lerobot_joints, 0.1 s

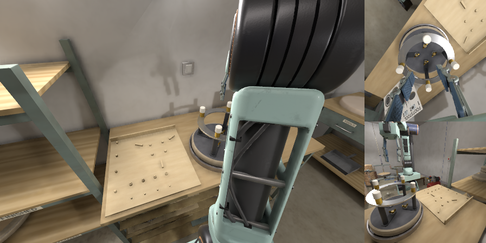R joints 8 10 -28 85 5 74 -4, 453 -264 396, 18 -11 -98, 54 84 0, 60. Torso joints 351. Base. Camera 2 108 681, 75 -25 -61, -31 -95 0
{"j1.pos": 8.5, "j2.pos": 9.6, "j3.pos": -27.6, "j4.pos": 84.9, "j5.pos": 5.5, "j6.pos": 74.4, "j7.pos": -3.5, "grip.pos": 43, "t1.pos": 351.5, "forward.pos": 0.0, "left.pos": 0.0, "turn_left.pos": 0.0}

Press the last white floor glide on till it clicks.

{"done": true}
